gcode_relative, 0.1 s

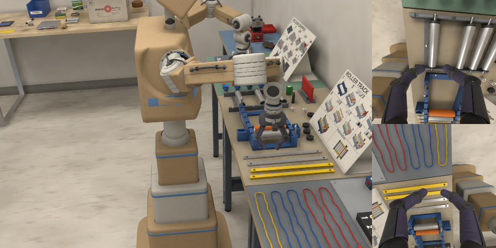R 342 -327 186, 0 0 -100, -98 18 0, 27, tips 0 -22 146, 0 21 147. L 368 354 135, 0 -3 -100, 99 10 0, 37, tips 0 27 146, 0 -27 146. Base. Camera -4 -1510 995, 3 86 -50, 100 -7 -5

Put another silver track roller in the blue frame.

T1 G91 G1 X0.0 Y0.0 Z0.0 A0.0 B0.0 C0.0 S27.2
T2 G91 G1 X-0.8 Y6.2 Z-12.8 A0.0 B0.1 C-2.0 S37.4
